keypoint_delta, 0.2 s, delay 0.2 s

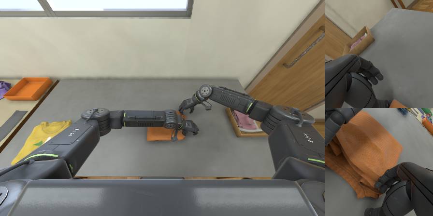R 155 587 379, 10 100 0, -99 10 -2, 38, tips 12 14 105, 18 64 106, 4 65 105, -10 65 102, -23 67 92. L 153 585 236, 13 99 1, -99 13 -7, 38, tips 12 -14 104, 18 -64 105, 3 -65 105, -10 -65 102, -23 -67 92. Base. Head 0 54. Camera 1407, 0 82 58, 100 0 0

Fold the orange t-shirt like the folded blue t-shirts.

R515477500496504501479498499t500496500i500503500m500503500r500504500l500503500 L511476499486500497502501507t500504500i500496500m500497500r500495500l500496500 B500500500
